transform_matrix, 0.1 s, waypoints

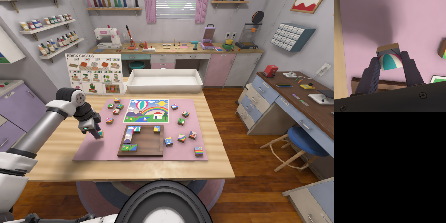R 608 318 90, 1 1 -100, 96 29 1, 35. Base. Camera 252 -5 574, 70 -5 -71, -7 -100 0
matrix: -0.291 0.957 0.005 0.608 0.957 0.291 0.008 0.318 0.006 0.008 -1.000 0.090; gripper: 0.035
base: 0.000 0.000 0.000

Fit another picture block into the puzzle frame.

matrix: -0.649 0.761 0.003 0.611 0.761 0.649 0.001 0.262 -0.001 0.002 -1.000 0.088; gripper: 0.030
